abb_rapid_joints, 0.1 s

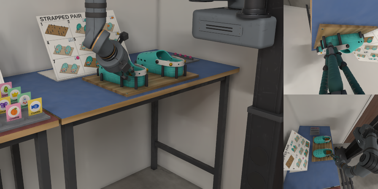R joints -54 2 76 103 -79 63 -49, 452 172 72, 34 -72 -60, 64 65 -41, 17. Torso joints 867. Base. Camera -589 1030 449, 71 -63 -32, -66 -75 0
MoveAbsJ [-54.4,1.9,75.6,103.5,-79.4,62.9,-48.8], vmax, fine, tool0;
g_MoveTo 16.6;
Set_torso [866.5];
Set_base [0.0,0.0,0.0];

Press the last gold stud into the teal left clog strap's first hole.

MoveAbsJ [-54.3,2.0,75.8,103.3,-79.5,63.0,-48.8], vmax, fine, tool0;
g_MoveTo 9.9;
